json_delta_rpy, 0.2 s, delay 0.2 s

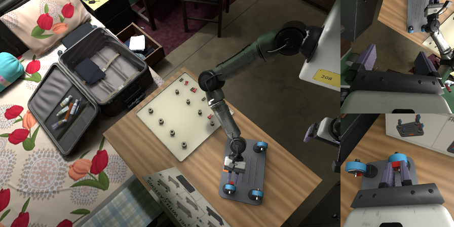R 517 -224 95, 84 22 -49, 26 -97 1, 17. L 368 -18 526, 0 0 -100, 0 -100 0, 94. Base. Camera 753 -222 1299, -31 -33 -89, -48 87 -15

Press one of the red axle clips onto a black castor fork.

{"right": {"position": {"x": 0.1, "y": 0.5, "z": -4.3}, "grip": 0.00}}
